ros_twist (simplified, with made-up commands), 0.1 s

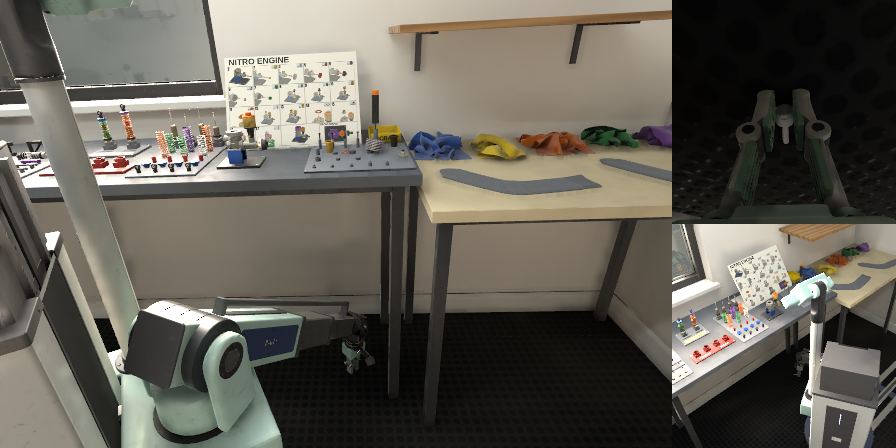R 568 423 23, -2 8 -100, -98 -22 0, 14. Base. Camera 68 -543 1161, 39 81 -44, 89 -45 -5

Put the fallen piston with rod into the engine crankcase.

twist: {linear: {x: -0.055, y: -0.015, z: 0.120}, angular: {x: 0.00, y: 0.00, z: 0.00}}
gripper: {position: 0.000}
cmd_vel: {linear: {x: 0.000, y: 0.000}, angular: {z: 0.00}}
